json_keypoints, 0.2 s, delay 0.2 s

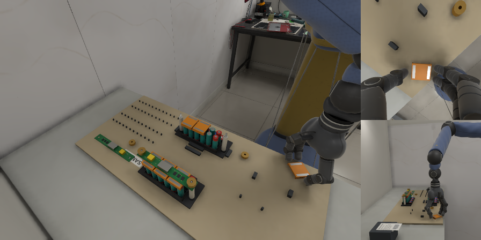R 717 -153 39, 0 -1 -100, -86 -52 1, 60, tips 0 -42 177, 15 41 178, -15 41 178. Base. Camera 1147 -312 529, -64 -37 -67, -46 88 -5
{"arm": {"points": [717.6, -152.4, 158.6, 751.5, -132.4, 38.3, 682.9, -173.7, 38.8], "thumb": [0.0, -41.9, 176.8], "index": [15.2, 40.6, 178.2], "middle": [-15.2, 40.6, 178.3]}, "base": [0.0, 0.0, 0.000]}

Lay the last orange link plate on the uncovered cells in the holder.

{"arm": {"points": [717.4, -152.2, 151.9, 751.7, -131.9, 31.8, 682.5, -173.6, 32.1], "thumb": [0.0, -43.0, 176.8], "index": [15.2, 41.0, 178.2], "middle": [-15.2, 41.0, 178.3]}}
